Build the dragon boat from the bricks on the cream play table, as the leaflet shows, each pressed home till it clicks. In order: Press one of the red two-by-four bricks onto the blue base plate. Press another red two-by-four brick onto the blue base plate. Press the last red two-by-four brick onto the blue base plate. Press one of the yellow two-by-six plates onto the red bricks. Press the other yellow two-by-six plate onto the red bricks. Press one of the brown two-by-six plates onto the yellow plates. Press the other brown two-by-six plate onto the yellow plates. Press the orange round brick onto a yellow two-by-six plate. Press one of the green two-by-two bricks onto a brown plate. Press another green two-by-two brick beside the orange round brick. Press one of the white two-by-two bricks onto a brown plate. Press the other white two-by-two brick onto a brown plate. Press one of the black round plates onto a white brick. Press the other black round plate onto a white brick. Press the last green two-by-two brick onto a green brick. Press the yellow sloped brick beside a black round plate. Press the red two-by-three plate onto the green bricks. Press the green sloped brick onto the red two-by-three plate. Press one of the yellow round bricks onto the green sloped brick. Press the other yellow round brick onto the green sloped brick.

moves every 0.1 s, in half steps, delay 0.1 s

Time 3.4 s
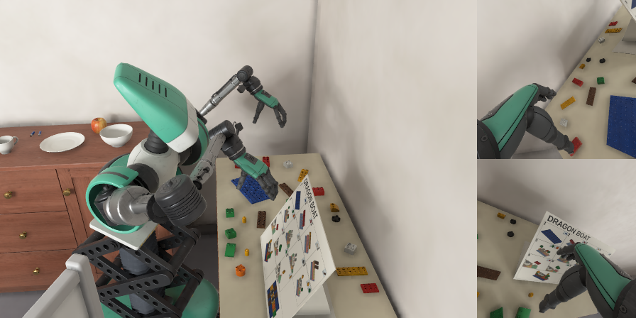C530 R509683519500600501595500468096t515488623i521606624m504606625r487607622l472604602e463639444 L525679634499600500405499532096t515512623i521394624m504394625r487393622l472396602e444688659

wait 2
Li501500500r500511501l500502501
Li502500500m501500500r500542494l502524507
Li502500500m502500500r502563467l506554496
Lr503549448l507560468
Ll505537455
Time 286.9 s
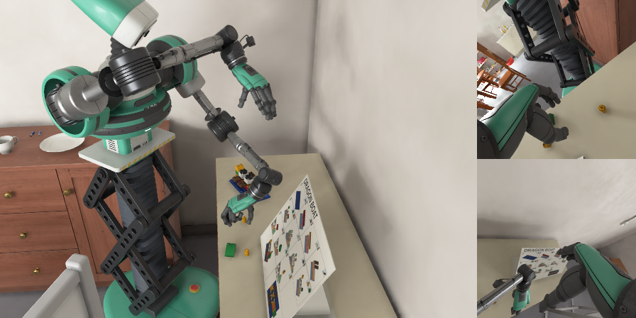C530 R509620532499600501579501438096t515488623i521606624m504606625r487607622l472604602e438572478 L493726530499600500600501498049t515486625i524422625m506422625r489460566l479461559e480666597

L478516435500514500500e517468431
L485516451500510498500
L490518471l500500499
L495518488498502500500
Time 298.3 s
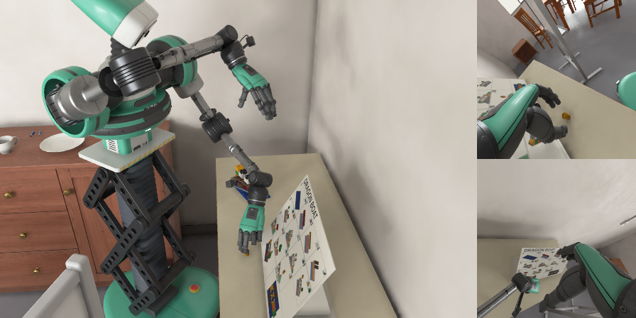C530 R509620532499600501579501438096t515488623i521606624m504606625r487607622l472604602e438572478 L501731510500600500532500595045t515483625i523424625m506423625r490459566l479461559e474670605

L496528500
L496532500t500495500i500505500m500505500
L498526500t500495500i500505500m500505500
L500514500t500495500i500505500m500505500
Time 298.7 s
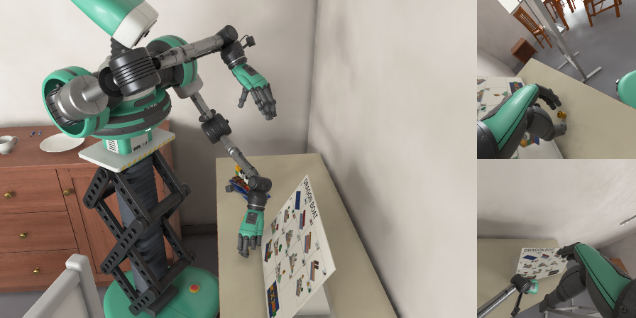C530 R509620532499600501579501438096t515488623i521606624m504606625r487607622l472604602e438572478 L500738510500600501532500595032t515477625i523430625m506430625r490459566l479461559e473670604

L500504500t500495500i500505500m500505500
Lt500495500i500505500m500505500
Lt500495500i500505500m500505500
Lt500495500i500505500m500505500
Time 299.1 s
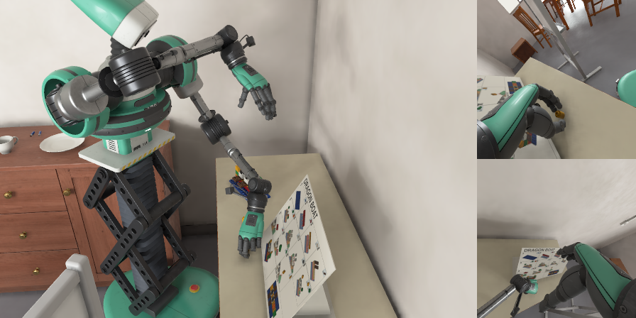C530 R509620532499600501579501438096t515488623i521606624m504606625r487607622l472604602e438572478 L500738510500600500532500595019t515471625i523437626m506436625r490459566l479461559e473670604

Lt500495500i500505500m500505500
Lt500495500i500506500m500505500
Lt500495500i500506500m500505500
Lt500498500i500503500m500501500
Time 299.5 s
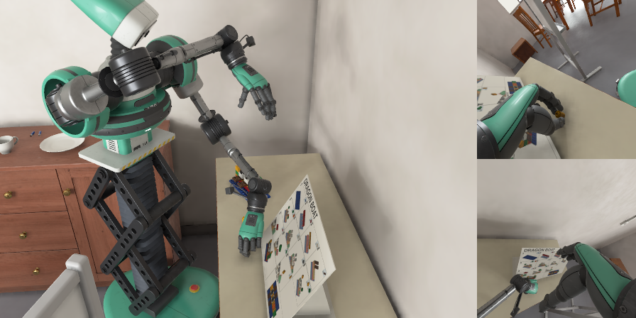C530 R509620532499600501579501438096t515488623i521606624m504606625r487607622l472604602e438572478 L500738510500600500532500595010t515467625i524442626m506441626r490459566l479461559e473670604

Lt500492497i499503498m500503498
Lt501485495i499506497m500505497r500500497l500500497
Lt502481493i498508497m499508496
Lt502483494r500500497
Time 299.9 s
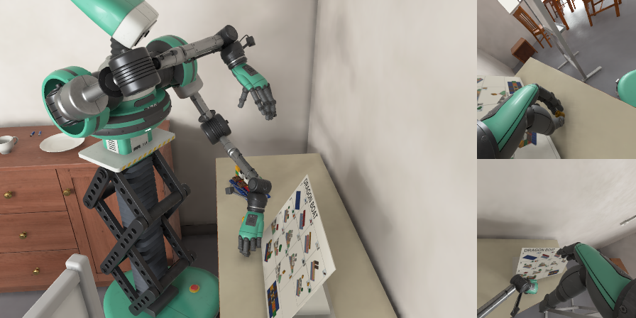C530 R509620532499600501579501438096t515488623i521606624m504606625r487607622l472604602e438572478 L500738510500600500532500595008t515465624i524443625m506441625r490459564l479461558e473670604

Li498509497m500509496r500500497l501500498
L500496500l501499498
L500482504r500500497l501499498
L503468512500498500500r500500497l500500498
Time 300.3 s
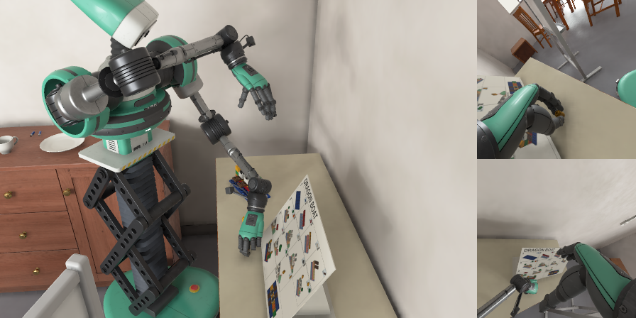C530 R509620532499600501579501438096t515488623i521606624m504606625r487607622l472604602e438572478 L500737510500600500532500595007t516464624i524442626m507442625r490459560l479460555e473670604

L506460534500496500500
L510456561500494500500r500499497l500500498
L512458583500492500500
L514460595500490502500
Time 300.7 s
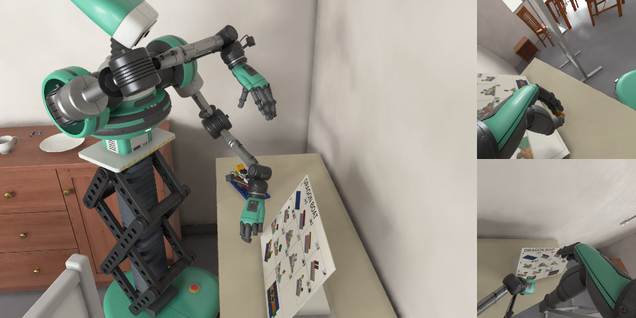C530 R509620532499600501579501439096t515488623i521606624m504606625r487607622l472604602e438572478 L502729520500600500528500596007t516464624i524442626m507442625r490459557l479460552e473670613

L517464601500490502500t501484494r499499499l500499499
L517468603500492502500
L517470603500492502500
L517470603500490500500
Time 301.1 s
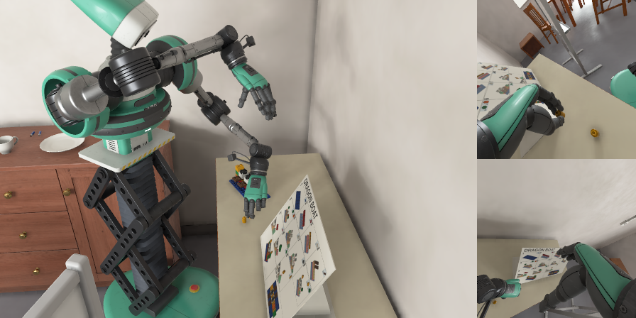C530 R509620532499600501579501439096t515488623i521606624m504606625r487607622l472604602e438572478 L505721542500600500521500598007t516464624i524442626m507442625r490458556l478459551e472664634

L519470603502490500500
L519470603502490502500
L519470605500490502500e481434573
L517470603500492502500e474434568
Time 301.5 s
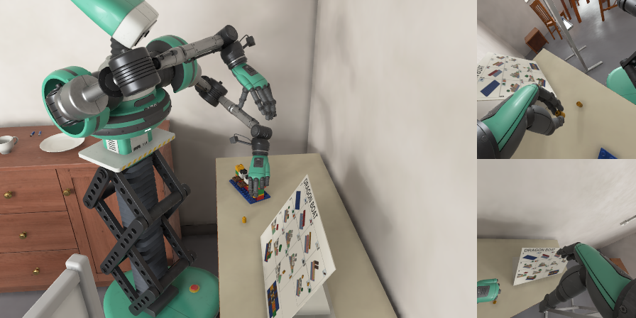C530 R509620532499600501579501439096t515488623i521606624m504606625r487607622l472604602e438572478 L510714568500600500512500599007t516464624i524442626m507442625r490458556l478459551e467648657

L517472599500492500500e472438556
L516476595502492500500e465452544
L516484583502492500500
L512496567502494502500
